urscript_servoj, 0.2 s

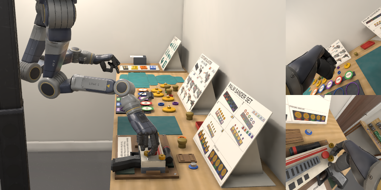R joints 85 -20 -51 101 -37 -58 39, 354 -378 70, 0 0 -100, 38 -93 0, 30, tips 15 24 124, 24 69 126, 6 69 125, -10 41 66, -21 39 59. L joints 21 -21 20 112 80 -56 -78, 409 277 220, 62 -16 -76, -74 20 -64, 0, tips 21 -44 80, 17 -48 124, 6 -44 74, -10 -40 66, -22 -39 59. Torso joints 797. Base. Camera -38 -1517 614, 30 91 -27, 95 -31 1
servoj([1.4908, -0.3423, -0.8860, 1.7628, -0.6466, -1.0075, 0.6731]) # right
rq_move(176) # right
set_thumb([0.015, 0.024, 0.124]) # right
set_index([0.024, 0.069, 0.126]) # right
set_middle([0.006, 0.069, 0.125]) # right
set_ring([-0.010, 0.041, 0.066]) # right
set_little([-0.021, 0.039, 0.059]) # right
servoj([0.3618, -0.3627, 0.3543, 1.9607, 1.3911, -0.9804, -1.3635]) # left
rq_move(255) # left
set_thumb([0.021, -0.044, 0.080]) # left
set_index([0.017, -0.048, 0.124]) # left
set_middle([0.006, -0.044, 0.074]) # left
set_ring([-0.010, -0.040, 0.066]) # left
set_little([-0.022, -0.039, 0.059]) # left
set_torso([0.797])
set_base([0.000, 0.000, 0.0000])

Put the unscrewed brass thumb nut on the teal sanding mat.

servoj([1.4868, -0.3454, -0.8741, 1.7399, -0.6534, -0.9797, 0.6842]) # right
rq_move(175) # right
set_index([0.024, 0.070, 0.125]) # right
set_little([-0.022, 0.039, 0.059]) # right
set_thumb([0.021, -0.044, 0.081]) # left
set_index([0.017, -0.048, 0.125]) # left
set_middle([0.006, -0.044, 0.075]) # left
set_little([-0.022, -0.039, 0.060]) # left
set_base([0.000, 0.000, 0.0001])
